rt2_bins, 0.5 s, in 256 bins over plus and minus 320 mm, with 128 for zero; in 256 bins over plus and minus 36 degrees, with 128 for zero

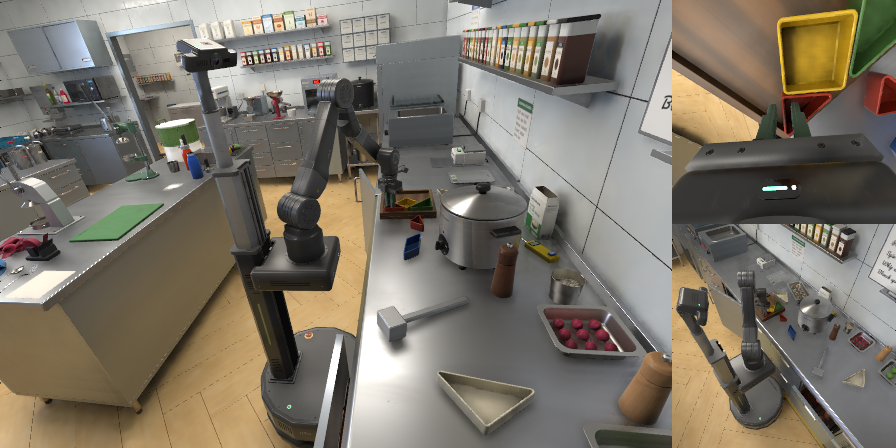R 380 356 55, 0 0 -100, 69 -72 0, 20. Base. Camera 398 -993 715, -18 86 -48, 98 14 -11

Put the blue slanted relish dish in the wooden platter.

0 129 123 138 128 128 133 209 128 128 128
